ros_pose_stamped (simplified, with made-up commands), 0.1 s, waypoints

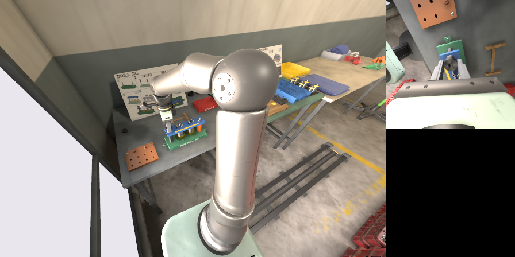R 481 64 133, 0 0 -100, 100 -9 0, 33. Base. Head -22 46. Camera 7 120 599, 64 -26 -72, -37 -93 0
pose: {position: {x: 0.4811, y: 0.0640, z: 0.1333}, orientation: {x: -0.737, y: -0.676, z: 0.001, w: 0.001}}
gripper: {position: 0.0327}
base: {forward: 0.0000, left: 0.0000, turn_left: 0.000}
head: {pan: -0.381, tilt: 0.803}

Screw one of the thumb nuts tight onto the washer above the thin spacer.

pose: {position: {x: 0.4822, y: 0.0639, z: 0.1330}, orientation: {x: -0.925, y: -0.381, z: 0.001, w: 0.001}}
gripper: {position: 0.0197}
base: {forward: -0.0001, left: 0.0000, turn_left: 0.000}
head: {pan: -0.379, tilt: 0.803}
